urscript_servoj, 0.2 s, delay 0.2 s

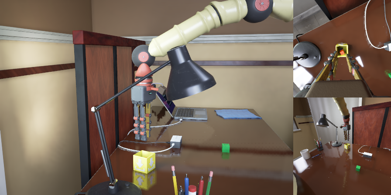R joints -56 67 9 43 0 61 33, 489 685 890, 0 0 -100, 40 -92 0, 30. Torso joints 306. Camera -304 1208 1187, 82 -55 -17, -56 -83 -1
servoj([-0.9811, 1.1695, 0.1572, 0.7478, -0.0018, 1.0582, 0.5750])
rq_move(196)
set_torso([0.306])

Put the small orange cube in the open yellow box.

servoj([-0.9804, 1.1192, 0.1349, 0.7578, -0.0002, 1.1300, 0.5733])
rq_move(96)
